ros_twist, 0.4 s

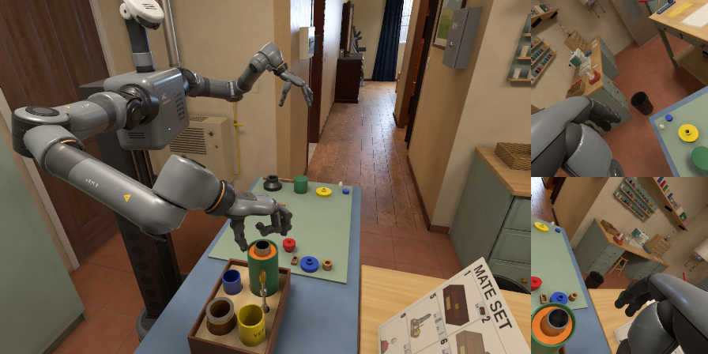R 516 -536 278, 17 7 -98, 84 50 18, 70, tips 16 3 124, 27 90 125, 6 90 125, -13 40 66. L 567 215 376, 0 0 -100, -100 0 0, 96, tips 17 13 122, 29 -106 123, 6 -107 125, -18 -107 121. Base. Camera 589 -1010 663, -12 88 -46, 99 11 -4

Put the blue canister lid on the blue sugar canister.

right_twist: {linear: {x: 0.102, y: 0.047, z: 0.017}, angular: {x: -0.02, y: -0.63, z: 0.08}}
right_gripper: {position: 0.070}
right_thumb: {thumb_x: 0.000, thumb_y: 0.000, thumb_z: 0.000}
right_index: {index_x: 0.000, index_y: 0.000, index_z: 0.000}
right_middle: {middle_x: 0.000, middle_y: 0.000, middle_z: 0.000}
right_ring: {ring_x: 0.000, ring_y: 0.000, ring_z: 0.000}
left_twist: {linear: {x: 0.000, y: 0.000, z: 0.000}, angular: {x: 0.00, y: 0.00, z: 0.00}}
left_gripper: {position: 0.096}
left_thumb: {thumb_x: 0.000, thumb_y: 0.000, thumb_z: 0.000}
left_index: {index_x: 0.000, index_y: 0.000, index_z: 0.000}
left_middle: {middle_x: 0.000, middle_y: 0.000, middle_z: 0.000}
left_ring: {ring_x: 0.000, ring_y: 0.000, ring_z: 0.000}
cmd_vel: {linear: {x: 0.000, y: 0.000}, angular: {z: 0.000}}
